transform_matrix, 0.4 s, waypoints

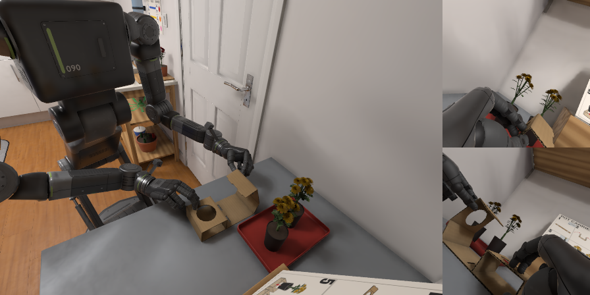R 460 40 818, 75 23 -62, 59 18 78, 36, tips 15 21 124, 24 72 125, 5 72 125, -10 41 66, -21 39 60. L 518 208 882, 66 -72 -22, -74 -58 -33, 2, tips 17 -36 124, 22 -53 125, 6 -53 124, -10 -43 56, -22 -42 51. Base. Camera 775 -229 1339, -51 64 -58, 75 66 6
right matrix: -0.292 0.592 0.751 0.460 0.957 0.185 0.226 0.040 -0.005 0.785 -0.620 0.818; gripper: 0.036; thumb: 0.015 0.021 0.124; index: 0.024 0.072 0.125; middle: 0.005 0.072 0.125; ring: -0.010 0.041 0.066; little: -0.021 0.039 0.060
left matrix: -0.109 -0.743 0.660 0.518 -0.380 -0.582 -0.719 0.208 0.918 -0.329 -0.219 0.882; gripper: 0.002; thumb: 0.017 -0.036 0.124; index: 0.022 -0.053 0.125; middle: 0.006 -0.053 0.124; ring: -0.010 -0.043 0.056; little: -0.022 -0.042 0.051
base: 0.000 0.000 0.000

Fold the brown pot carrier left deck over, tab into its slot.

right matrix: -0.297 0.614 0.731 0.460 0.955 0.193 0.226 0.038 -0.002 0.765 -0.643 0.806; gripper: 0.021; index: 0.024 0.071 0.126; middle: 0.006 0.054 0.119; little: -0.021 0.040 0.059
left matrix: -0.169 -0.716 0.678 0.513 -0.617 -0.459 -0.639 0.190 0.768 -0.526 -0.364 0.872; gripper: 0.000; thumb: 0.016 -0.062 0.113; index: 0.021 -0.040 0.120; middle: 0.005 -0.045 0.121; ring: -0.010 -0.041 0.057; little: -0.021 -0.041 0.052
